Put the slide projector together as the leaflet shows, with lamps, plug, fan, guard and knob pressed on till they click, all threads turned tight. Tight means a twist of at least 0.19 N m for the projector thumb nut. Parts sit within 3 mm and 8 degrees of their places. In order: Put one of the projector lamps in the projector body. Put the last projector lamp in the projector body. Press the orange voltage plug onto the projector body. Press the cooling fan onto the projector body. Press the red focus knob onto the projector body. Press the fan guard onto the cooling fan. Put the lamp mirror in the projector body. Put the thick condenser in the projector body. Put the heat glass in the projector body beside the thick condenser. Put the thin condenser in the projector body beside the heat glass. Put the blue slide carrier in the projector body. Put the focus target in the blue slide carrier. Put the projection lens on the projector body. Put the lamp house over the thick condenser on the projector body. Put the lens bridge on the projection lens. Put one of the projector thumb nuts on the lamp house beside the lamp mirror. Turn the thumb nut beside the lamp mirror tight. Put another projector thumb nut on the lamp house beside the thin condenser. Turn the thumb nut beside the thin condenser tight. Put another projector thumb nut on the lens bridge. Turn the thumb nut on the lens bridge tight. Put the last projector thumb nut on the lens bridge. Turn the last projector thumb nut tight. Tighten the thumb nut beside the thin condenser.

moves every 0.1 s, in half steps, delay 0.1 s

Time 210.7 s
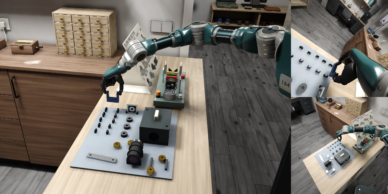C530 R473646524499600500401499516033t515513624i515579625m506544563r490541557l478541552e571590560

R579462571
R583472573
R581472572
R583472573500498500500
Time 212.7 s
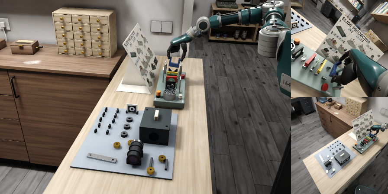C530 R546640592488599500402489514034t515513624i515579625m506545563r490542556l478542551e652574572

R499524494502500501500
R499512494
hold
hold
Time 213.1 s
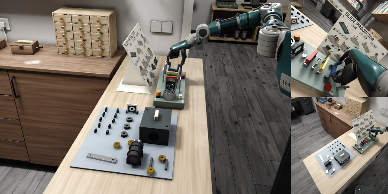C530 R546645592488599501402488514034t515513624i515579625m506545563r490542556l478542551e651574572

hold
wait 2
R495500496
hold
hold
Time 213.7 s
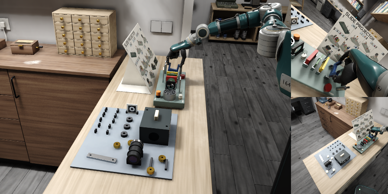C530 R545646592488599501402488514034t515513624i515579625m506545563r490542556l478542551e651574572

hold
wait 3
R498502493500500503500
R497504490
R499504492500502503500
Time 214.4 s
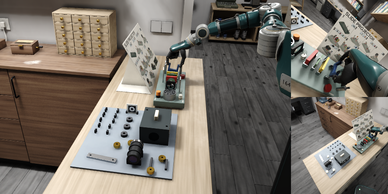C530 R545646591486599501402486514034t515513624i515579625m506545563r490542556l478542551e651575572

R499504494
R500504497
R500506497
R500506497
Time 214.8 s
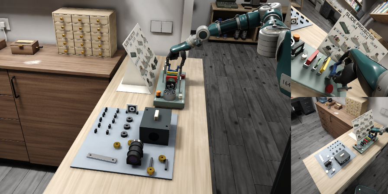C530 R545647591486599501402486514034t515513624i515579625m506545563r490542556l478542551e651575572

R500506497
hold
R501502496
R501502496
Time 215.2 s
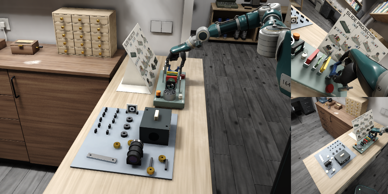C530 R545648591486599501402486514034t515513624i515579625m506545563r490542556l478542551e651575572

R501502496
R500502497501500496500
R498502496499500492500
R495500496499500489500
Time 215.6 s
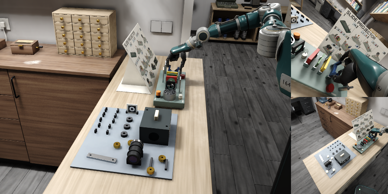C530 R545649591488599501402488514034t515513624i515579625m506545563r490542556l478542551e650574573

R492500497499500489500
R494502498499500489500
R494502498500500490500
R495504496499500492500
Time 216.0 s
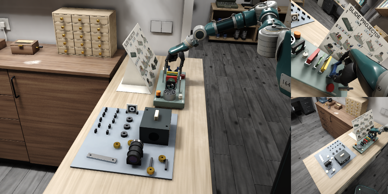C530 R544649591496600500401496515034t515513624i515579625m506545563r490542556l478542551e645572574

R495504496499500492500
R496504499499500494500
R497504498501500496500
R498502496500500497500
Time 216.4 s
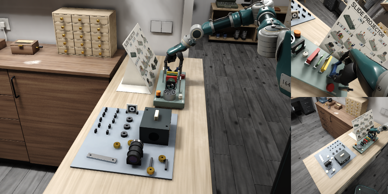C530 R543650591500600499401501515034t515513624i515579625m506545563r490542556l478542551e642572574

hold
hold
hold
R501510498
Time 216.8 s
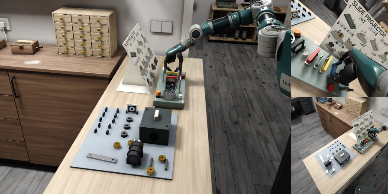C530 R543651591501600499401502515034t515513624i515579625m506545563r490542556l478542551e642572575

R501522498
R500522497
R500516497t501512499i501489499r500501499
R500508497t500504500i500496500r500501500
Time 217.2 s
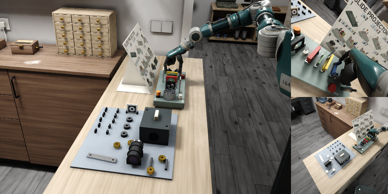C530 R543655591502600498401502515034t515513624i515579625m506545563r490542556l478542551e641573575

R500504497t500499500i500501500r500499500
Rt500499500i500501500r500499500
Rt500498500i500502500
Rt500498500i500502500
Rt500495500i500505500m500500502r500500502l500499501
Rt500496500m500499506r500499504l501498504
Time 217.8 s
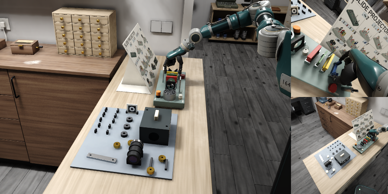C530 R543656591501600499401502515038t515510624i515582625m506545563r490542556l478542551e640573575

Rm500498507r500499503l500499503
Rm500499507r500499506l501498505
R501498496m500500506l500500503
R501496496r500500504l500500503
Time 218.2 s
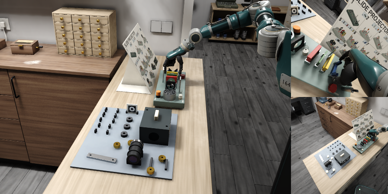C530 R543655591501600499401502514043t515507624i515586625m506543572r490540563l478540556e640573575

R500496497r500500502l500500502
R500496497m500500501r500500502
hold
Rl500500501
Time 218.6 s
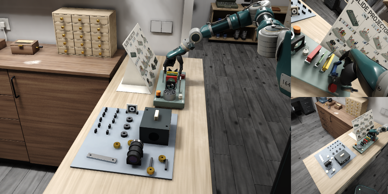C530 R543655591501600499401502515043t515507624i515586625m506543574r490540565l478540559e641573575

Rr500500501
R500498497
R500486497l501499501
R500474497
R501474496
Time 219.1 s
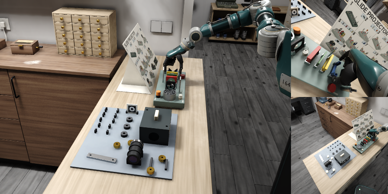C530 R543652591501600499401502515043t515507624i515586625m506543574r490540566l479539560e641572575

R501484496
R500492497
R500496497
hold
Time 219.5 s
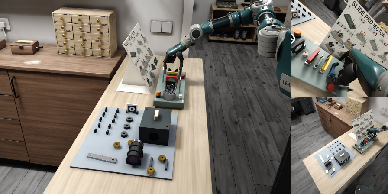C530 R543650591501600499401502515043t515507624i515586625m506543574r490540566l479539560e642571574

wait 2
Rt500498500i501504500m500500504
Rt500493501i503510501m499504522
Rt500486500i506516500m498525543
Rt500484499i506515499m499549545
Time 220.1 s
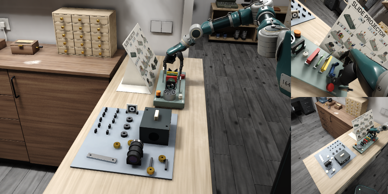C530 R543650591501600499401502515057t515500625i518596626m505547596r490540566l479539560e642571574

Rt500488498i506509498m501558529
Ri503504499m502538509
Rm502520500
hold
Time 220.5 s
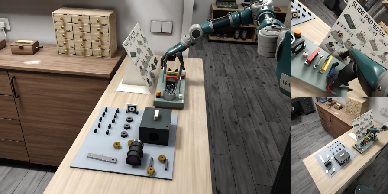C530 R543650591501600499401502515096t515488623i523605625m506604625r490540566l479539560e642571574

R500496497t500502501i500497501m500496500
R498478493500498500500t500508501i500490501m500488500
R493460487500492500500t500511501i500488501m500487500e506506499
R478454463502480501500t500514501i500490500m500488500e493512502
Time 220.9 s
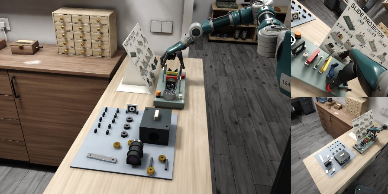C530 R542644590501600499401501510083t515495624i523594626m506593625r490540566l479539560e643571574

R459462438502466501500i500491499m500488500
R445480420502456501500i500490499m500488500
R438496413502450501500t500503498i500489500m500488500
R438504410500448503500t500507499i501487500m500488500
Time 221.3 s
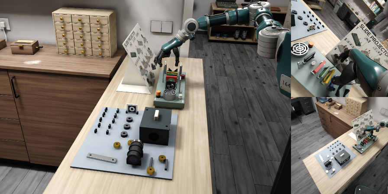C530 R532641575501600500402501482063t515504625i523584625m506580625r490540566l479539560e635575576

R438506410499448502500t500510499i501488500m500488500
R441508409500448500500t500511500i500488500m500488500
R439508408502448501500t500512500i500488500m500495500
R441508409502450501500t500511500i500493500m500495500
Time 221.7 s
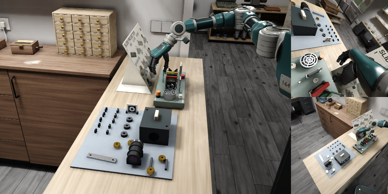C530 R517643554500600500419500442034t515518624i524567625m506567625r490540566l479539560e618580577

R441508409500450503500t500511500i500495500m500497500
R441510409500448503500t500510500i500498500
R441512409500448500500t500502500i499497500m500498500
R441512409500448500500t499500500i500499500
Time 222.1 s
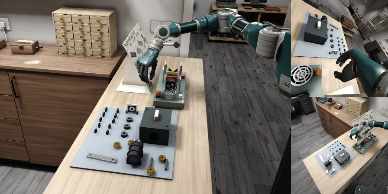C530 R506646537500600500443500418021t515528624i524564625m506564625r490540566l479539560e596582573

R441512412502450501500t499500500
R446516416502452501500t500506499i500498499m500498499r500500499l500500499e392502447
R453518424502456501500t500502500i500501500m500501500r499500500l500501500e399500441
R465526443502468501500t501502500i500499500m500499500l500501500
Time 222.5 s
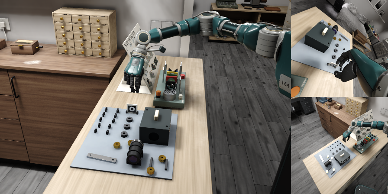C530 R492650518500600500479500402018t515530624i524563625m506563625r490540566l479539559e573583562

R481536465500480500500t501506499i500497500m500497500r500500499l500500499
R494534485t500501500i500499500m500499500r501500500l500499500
R501522496499498502500i500501500m500501500
R503510500r500500501l500500501
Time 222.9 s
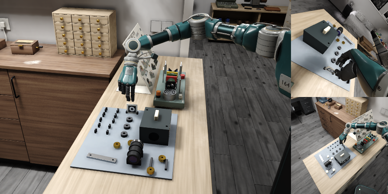C530 R490657515500600500485500401016t515531624i524562625m506562625r491540566l479539559e567585557

R503504500
Rm500501500
hold
hold
hold
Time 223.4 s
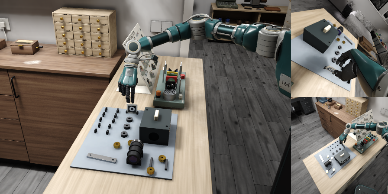C530 R490657515500600500484500401018t515530624i524563625m506563625r490540566l478539560e567585557

hold
R506498499
R508496499
hold
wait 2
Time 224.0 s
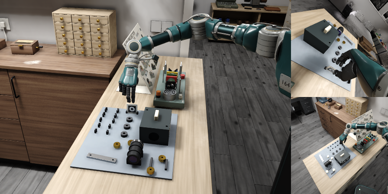C530 R491657515500600500484500401018t515530624i524563625m506563625r490540566l478539560e567585558

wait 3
R504512501
R506524502500498500500
R504528501
R504524498
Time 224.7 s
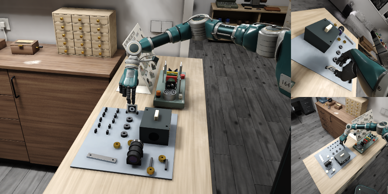C530 R491661516500600500485500401018t515530624i524563625m506563625r490540566l478539560e567587557

R504518498
R504512498
hold
R503500500
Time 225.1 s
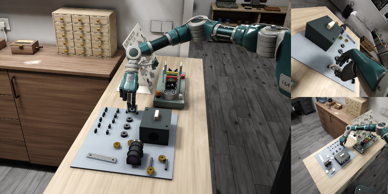C530 R491664516500600500485500401018t515530624i524563625m506563625r490540566l478539560e566588556

Rt500502500i500498500m500498500
Rt500504500i500496500m500495500
Ri500496500
Rt500504500i500495500m500495500
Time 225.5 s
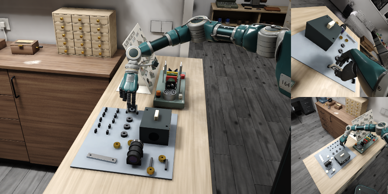C530 R491664516500600500485500401011t515533624i524560625m506560625r490540566l478539560e566588556

Rt500503500i500495500m500495500
Rt500503500i500495500m500495500
Rt500503500i500495500m500495500
Rt500503500i500495500m500495500
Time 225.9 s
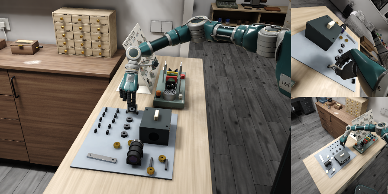C530 R491664516500600500485500401003t515537624i524554625m506554625r490540566l478539560e566588556

Rt500504500
Rt500506498i499497498m500498498r500500499l501500499
Rt501514494i498495497m499495496r500500497l501500497
Rt502520492i497492496m499492495
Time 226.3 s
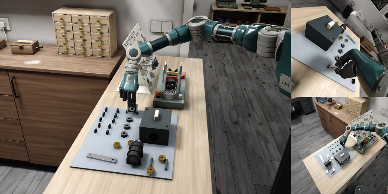C530 R491664516500600500485500401000t515538624i524553625m507553625r490540565l479539559e566588556

Rt502518493r500500497
Rm499491496r500500497l501500497
Ri498491496r500500497
Rr500500497
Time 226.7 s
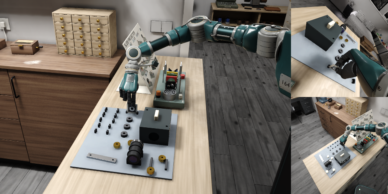C530 R491664516500600500485499401000t515539624i523553625m506552625r490540562l479539556e566588556

Rr500500497l500500498
R504496498
R504484498
R503466500r500501498l500501498
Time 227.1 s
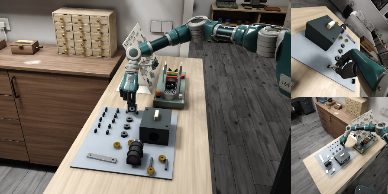C530 R491663516500600500485500401000t515539624i522552625m506552625r491540559l479539553e566587557

R506446499
R513432503
R535428514r499501499l500501499
R561432529
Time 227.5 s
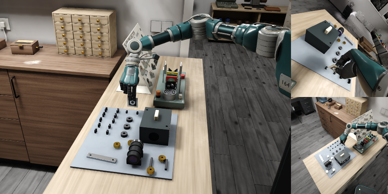C530 R494650517500600500485500401000t515539624i522552625m506552625r490541557l479540552e572584561

R584448539
R593464543r500501499l500501500
R595474547500498497500
R591474552499498494500e586500533
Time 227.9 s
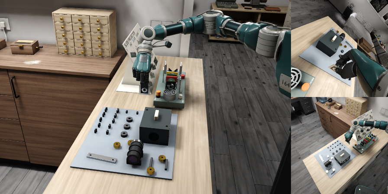C530 R510642525499600500485500401000t515539624i522552625m506552625r490542556l478541551e590582571

R589474558499500494500
R583474566499500494500
R577476574
R566478581499500494500
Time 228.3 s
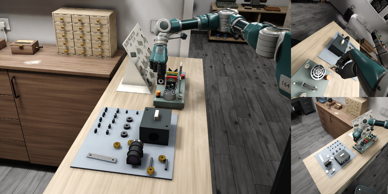C530 R528637539502600500485500401000t515539624i522552625m506552625r490542556l478542551e609581576

R555480590499500494500
R543482596499500494500
R532484600499500494500
R521488604499500494500
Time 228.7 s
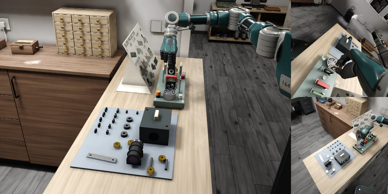C530 R539632558505600499485499401000t515539624i522552625m506552625r490542556l478542551e617580577

R513488605
R508490604501498496500t501517493i499492497r500501499
R509500597502498494500
R507512583
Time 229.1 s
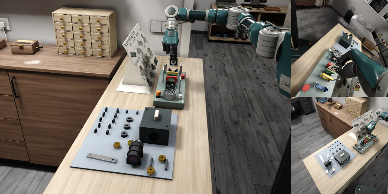C530 R542630581508600498486499401000t515539624i523553625m506552625r490542556l478542551e612580577

R504530554501500496500
R502542524501500496500
R499538504
R500524497
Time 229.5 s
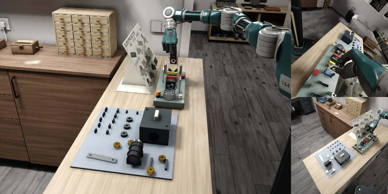C530 R543637592511599497485499401000t515539623i523553625m506552625r490543556l478542551e606581576

R501512496
hold
hold
hold
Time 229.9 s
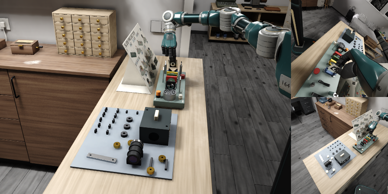C530 R543639591511599498486499401000t515539623i523553625m506552625r490543556l478542551e606581576

hold
hold
R501500496
Re488514499
Re488514499
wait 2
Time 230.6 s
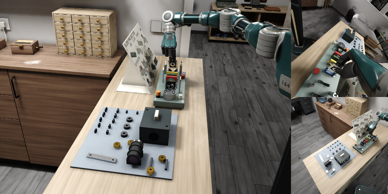C530 R543639591511599498486499401000t515539623i523553625m506552625r490543556l478542551e606582576

hold
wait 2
R503502500497500500500
R503504500493498500500
R503504500490498500500
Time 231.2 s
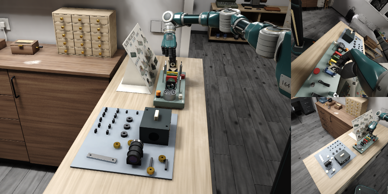C530 R543640591512599494486496401000t515539623i523553625m506552625r490543556l478542551e604582576

R501506498490498500500
R501506498
R502504497t501516494m499491495
R502504497
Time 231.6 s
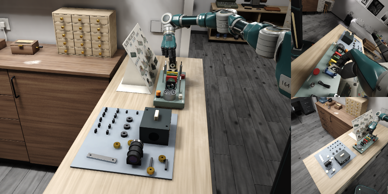C530 R543642592512599491487492401000t515539623i523553625m505552625r490543556l478542551e602583575

R502504497
R502504497
R502504497
R502504497
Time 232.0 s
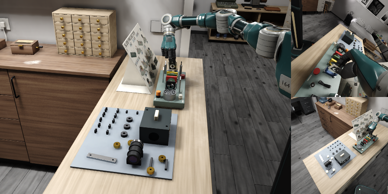C530 R543643592512599491487492401000t514539624i523553625m505552625r490543556l478542551e602583575

R501504496
hold
hold
R502498497502500504500
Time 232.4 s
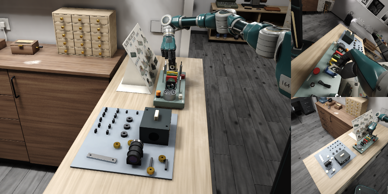C530 R543644592512599491487493401000t514539624i523553625m505552625r490543556l478542551e601583575

R505498496501500508500
R508500496501500511500
R508500496501500511500
R508502496501500511500
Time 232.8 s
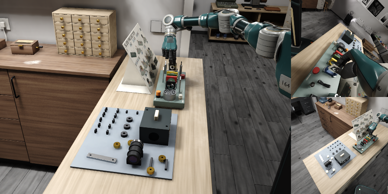C530 R543644591505600492488493401000t514539624i523553625m505552625r490543556l478542551e606582576

R508502496500500510500
R507502498501500508500
R507502498502500507500
R505504496501500506500
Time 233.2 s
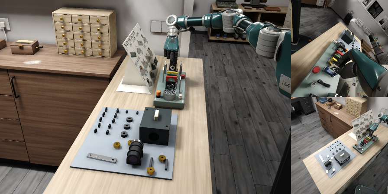C530 R544645591498600493488493401000t514539624i523553625m505552625r490543556l478542551e610582577

R505504496499500504500
R504502495500500503500e500510497
R502498497e498510499
hold
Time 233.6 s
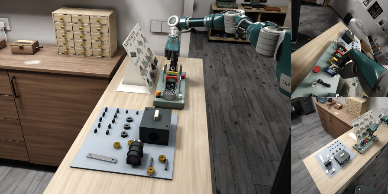C530 R544645591496600493488493401000t514539624i523553625m505552625r490543556l478542551e612584577

hold
R501510496
R501522496
R501524498
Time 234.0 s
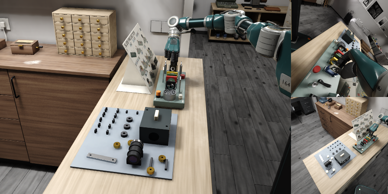C530 R544648591496600493488493401000t514539624i523553625m505552625r490543556l478542551e612584577

R501516498t501512495i499493497m500493496
R502508497t500504499i500498499m500498499
Rt500499500i500501500m500501500
Rt500499500i500502500
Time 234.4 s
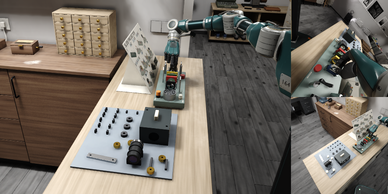C530 R544650591496600493488493401001t514537624i524554625m505553625r490543556l478542551e611584577

Rt500499500i500502500m500502500
Rt500498500i500503500m500502500
Rt500495500i500506500m500507500r500499501l500499501
Rt501495500m501506500r500499502l500500503
Rt501497500i500504500m501505500r500499505l500498505
